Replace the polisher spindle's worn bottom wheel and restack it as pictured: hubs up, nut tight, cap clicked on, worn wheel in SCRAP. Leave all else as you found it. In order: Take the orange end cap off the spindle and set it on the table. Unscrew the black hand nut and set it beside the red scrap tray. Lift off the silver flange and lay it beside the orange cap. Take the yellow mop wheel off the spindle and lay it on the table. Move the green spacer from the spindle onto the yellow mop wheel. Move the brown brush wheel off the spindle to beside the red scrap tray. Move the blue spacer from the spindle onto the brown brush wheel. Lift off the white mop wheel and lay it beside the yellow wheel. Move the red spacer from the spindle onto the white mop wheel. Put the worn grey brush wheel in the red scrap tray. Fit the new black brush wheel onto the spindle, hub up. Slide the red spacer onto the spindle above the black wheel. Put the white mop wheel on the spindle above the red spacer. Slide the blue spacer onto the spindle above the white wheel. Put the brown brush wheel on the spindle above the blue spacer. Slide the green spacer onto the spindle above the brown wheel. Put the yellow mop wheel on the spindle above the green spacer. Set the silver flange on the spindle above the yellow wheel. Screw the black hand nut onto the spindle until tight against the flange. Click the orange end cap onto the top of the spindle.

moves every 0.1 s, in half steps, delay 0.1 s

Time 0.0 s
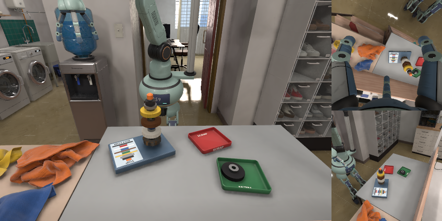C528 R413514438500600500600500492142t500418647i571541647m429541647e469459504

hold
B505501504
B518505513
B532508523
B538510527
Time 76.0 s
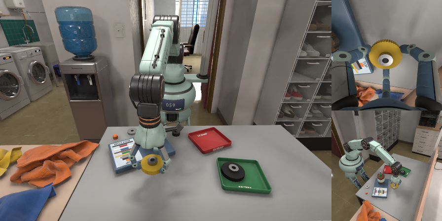C528 R490602352500600501478501402070t500454646i537519646m464519646e502508432

R501550496
R500528498
R500512500
hold
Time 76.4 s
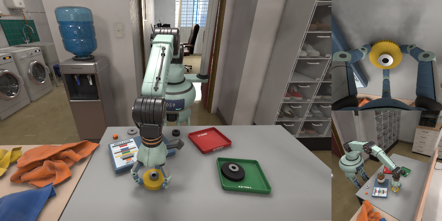C528 R490614351500600500479500402070t500454646i537519646m464519646e502517430

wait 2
Rt500507499i486495497m513495497
R500498500t500501500i499500500m501500500
Rt500498500i502501500m498501500
R500492500t500496500i503502500m497502500
R500472500t500491500i509506500m491506500
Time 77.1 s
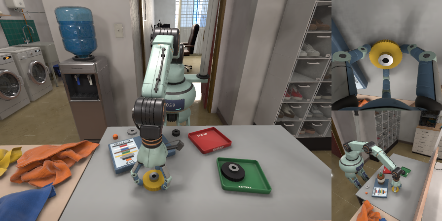C528 R490614351500600500479500402074t500452646i538520647m462520646e502517430

R503448504t500493500i508506500
R512424514t500498500i505504500m495504500
R524410529
R528402541i500501500m500501500
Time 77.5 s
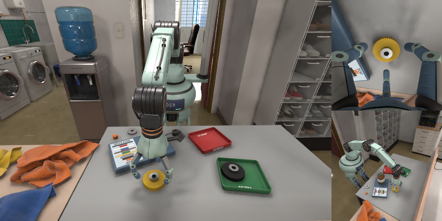C528 R491604352500600500479500402091t500445646i546526647m454525646e503509432

R525402549
R516404554
R506406560
R493410568
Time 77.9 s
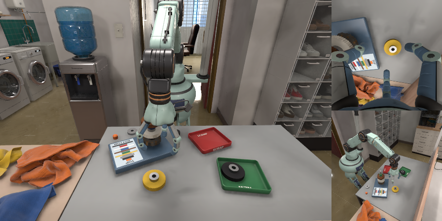C528 R496583362500600499479499402090t500446646i546526647m454526646e506488443

R484416571
R476420574
R470426575
R466432573
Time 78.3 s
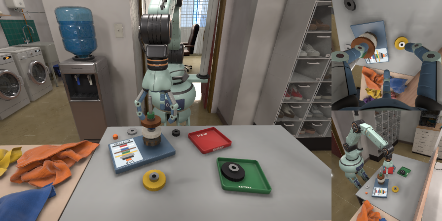C528 R494564377500600499479499402090t500446646i546526647m454526646e506471458

R467442567
R473468550
R482500533
R492542515
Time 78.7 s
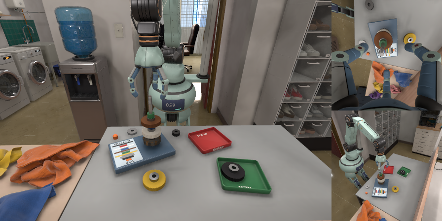C528 R487553391500600499479499402090t500446646i546526647m454526646e506461472

R496570503
R500570498
R500556500
R500528500
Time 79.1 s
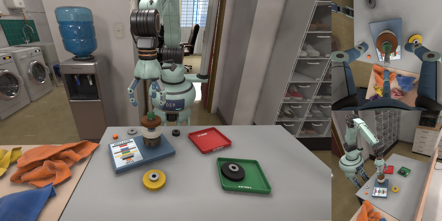C528 R486566393500600500479500402090t500446646i546526647m454526646e505464468

R500510500
hold
hold
R500516500t500505500i496497500m505498500
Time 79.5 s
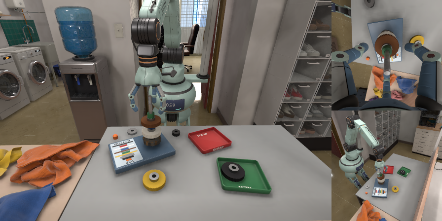C528 R486568393500600500479500402090t500446646i546526647m454526646e505464468

R500530500
R502536500t500505500i496498500m505497500
R502532500t500505500i496498500m504497500
R500518500t500505500i496498500m504497500
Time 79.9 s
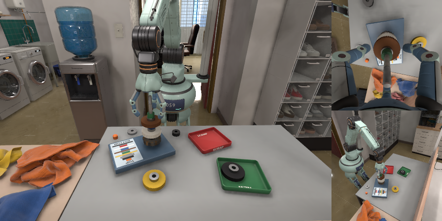C528 R486574393500600500479500402080t500452646i542524647m459524646e504466465

Rt500505500i496498500m504497500
Rt500505500i496498500m504498500
R500500500t500505500i496498500m504498500
Rt500505500i496497500m504498500
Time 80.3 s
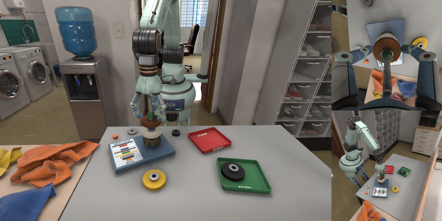C528 R486576393500600500479500402069t500458646i537522647m464521646e504466465

Rt500505500i496497500m504498500
Rt500505500i496497500m504498500
Rt500505500i495498500m504498500
Rt500505500i495498500m504498500
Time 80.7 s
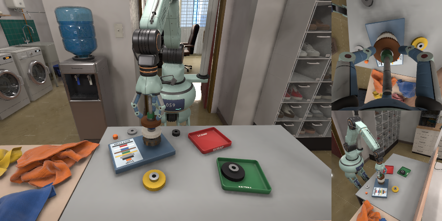C528 R486576393500600500479500402057t500464646i533518647m468519646e504466465

Rt500505500i495498500m504498500
Rt500505500i496497500m504498500
Rt500505500i496497500m504498500
Rt500505500i496497500m504497500
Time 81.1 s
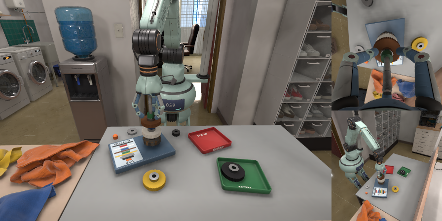C528 R486576393500600500479500402045t500471646i527516647m473516646e504466465

Rt500505500i495498500m504497500
Rt500504500i495498500m504498500
Rt500504500i495497500m504498500
Rt500504500i496497500m504498500
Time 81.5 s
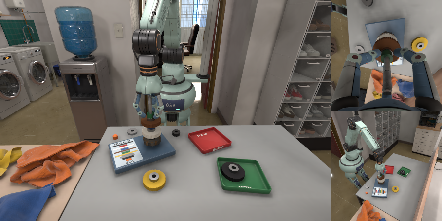C528 R486576393500600500479500402034t500477646i522513647m477513646e504466465

Rt500504500i495497500m504498500
Rt500504500i495497500m504498500
Rt500505500i495497500m504497500
Rt500499500i499500499m504497500
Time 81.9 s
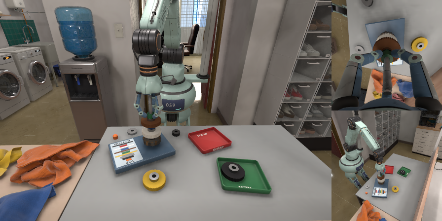C528 R486576393500600500479500402025t500481647i517510647m481511647e504466465

Rt500503498i495497497m504498498
Rt500509496i488493494m510495495
R500498500t500512494i484491492m513493492
R500482500t500509496i488493494m511494495
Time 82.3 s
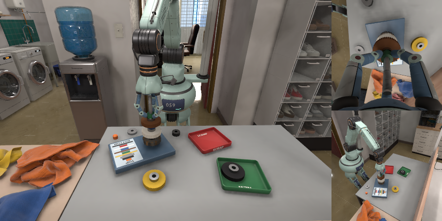C528 R486576393500600500479500402022t500482646i517510647m483510646e504466465

R500464500
R500458500m510495495
R500464500
R500472500
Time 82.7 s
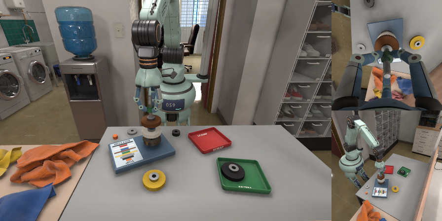C528 R486569393500600500479500402022t500482646i516510646m483510646e505464467

R500472500i487492494m511495495
R500464500
R500450500t500510496i487491493m512494494
R500432498i486491493
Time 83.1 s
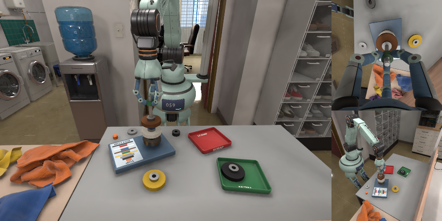C528 R486560393500600500479500402022t500482646i517509647m483510646e505462471

R499426496
R499448480t500511495i485491492m513493494
R498480460t500512495i484490491m514493493
R499518436t500512494i483490490m515492492
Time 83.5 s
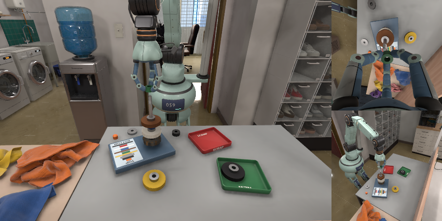C528 R486548389500600500479500402021t500482646i517509647m483510646e505462470

R501544419
R503566421
R506580428
R507590436
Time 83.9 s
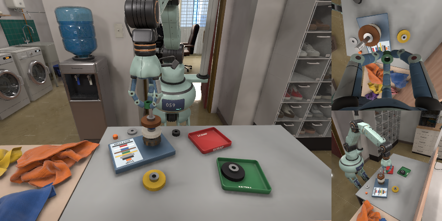C528 R486559374500600501479501402021t500482646i516509646m483510646e504471458

R510594442
R511596446
R511598448
R509596450
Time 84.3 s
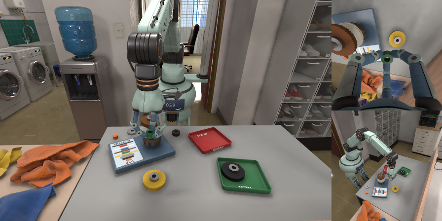C528 R488579362500600501479501402021t500482646i516509646m483510646e503487444

R509590452
R509572462
R505550475
R502524488
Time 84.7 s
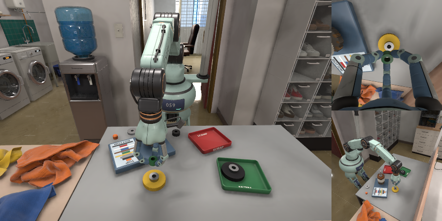C528 R490598352500600501479501402021t500482646i516509646m483510646e503506433

hold
hold
hold
R498514500
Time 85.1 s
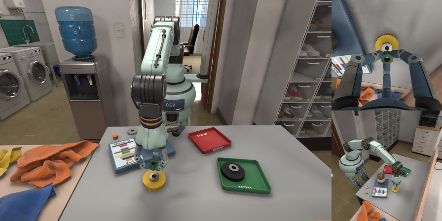C528 R490599352500600500479500402021t500482646i516509646m483510646e503507433

R500528500
R500536500
R500538500
R500532500
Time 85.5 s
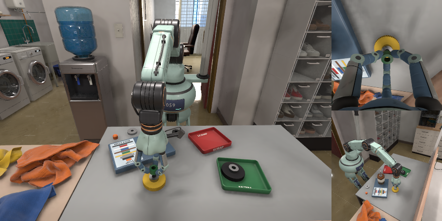C528 R490605352500600500479500402021t500482646i516509646m483510646e503509432

R500520500
Ri484489491m515493493
R500502500
R500500500
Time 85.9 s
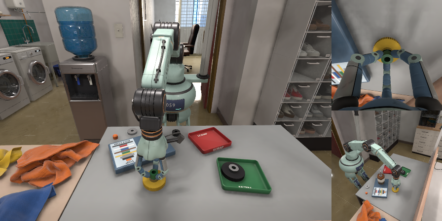C528 R490608352500600500479500402021t500482646i516509647m484510646e502512431

hold
Rt500509496i487492493m511495494
Rt500503499i496497498m504498498
R500498500t500499500i501500500m499500500
Rt500497500i502501500m497501500
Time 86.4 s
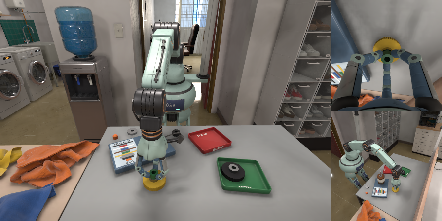C528 R490608352500600500479500402022t500482646i517509647m483510646e502512431

R500496500t500495500i504502500m496502500
R500484500t500491500i508505499m492505500
R500472500i506504500m494503501
R500470500
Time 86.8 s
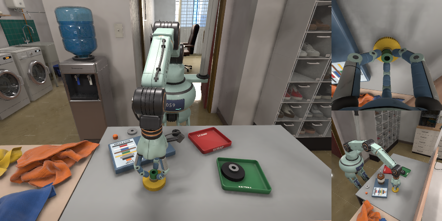C528 R490607352500600500479500402033t500476646i522512647m479512646e502511431

R500474500
R500484500
hold
hold
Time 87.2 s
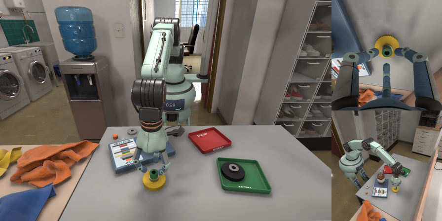C528 R490601352500600500479500402041t500471646i525514647m475514647e503508432

hold
Rt500488502i496498501m504498501
hold
Rt500488502
Rt500488501i496498501m504498501
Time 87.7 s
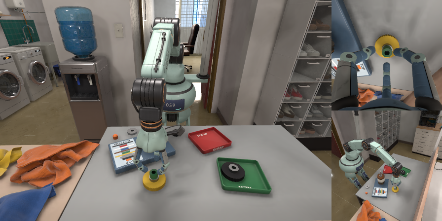C528 R490601352500600500479500402045t500459648i522512648m478512648e503508432

Rt500488501i496498501m504498501
Rt500488500
Rt500488499i495497499m505497499
Rt500487499i494497499m506497499
